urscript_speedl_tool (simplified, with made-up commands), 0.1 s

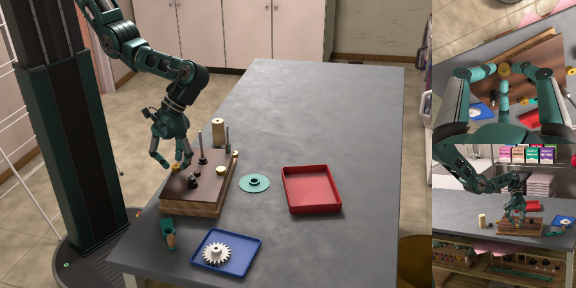R -156 667 1014, 0 100 1, 94 0 33, 33, tips 0 -25 153, 21 12 152, -22 13 152. Base. Camera 747, -4 52 85, 100 7 0

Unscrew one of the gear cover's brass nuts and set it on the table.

speedl(in_tool([-0.001, 0.001, 0.035, 0.00, 0.00, 0.00]), a=5)
rq_move(196)
set_thumb([0.000, 0.000, 0.000])
set_index([0.000, 0.000, 0.000])
set_middle([0.000, 0.000, 0.000])
set_base([0.000, 0.000, 0.00])
